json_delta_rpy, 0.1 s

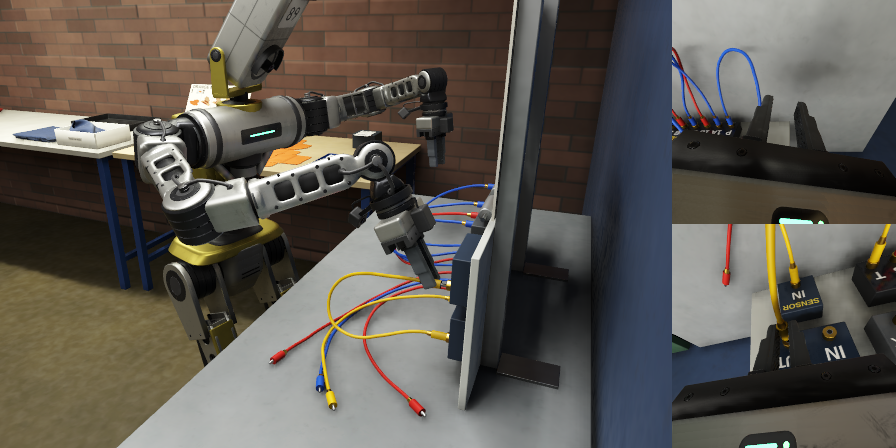R 618 -108 177, 46 13 -88, -27 96 0, 13. L 313 431 207, 14 -1 -99, 0 100 -1, 28. Base. Camera 993 -767 569, -61 70 -37, 76 65 -1

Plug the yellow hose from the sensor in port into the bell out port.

{"right": {"position": {"x": 3.4, "y": 1.3, "z": -0.1}, "grip": 0.00}}
